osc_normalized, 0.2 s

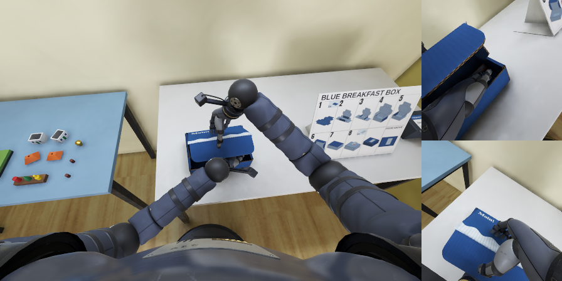R 461 -18 196, -42 13 -90, 90 20 -39, 75, tips 15 2 124, 21 92 126, 4 91 125, -13 92 122, -28 91 108. L 393 -84 35, -14 -16 -98, -97 21 11, 30, tips 55 -104 74, 27 -144 97, 5 -153 102, -18 -145 97, -40 -123 85. Base. Head 0 58. Camera 119 0 725, 52 0 -85, 0 -100 0

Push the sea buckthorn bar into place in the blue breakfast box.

[0.019, -0.001, 0.043, 0.001, 0.011, -0.011, -0.32, 0.001, 0.017, 0.000, 0.000, -0.034, 0.000, 0.000, -0.029, 0.000, 0.000, -0.030, 0.000, 0.001, -0.021, 0.001, 0.038, 0.014, 0.025, 0.048, -0.085, -0.015, 0.38, 0.000, 0.000, 0.000, 0.000, 0.000, 0.000, 0.000, 0.000, 0.000, 0.000, 0.000, 0.000, 0.000, 0.000, 0.000, 0.000, 0.000, 0.000, 0.000, 0.000]
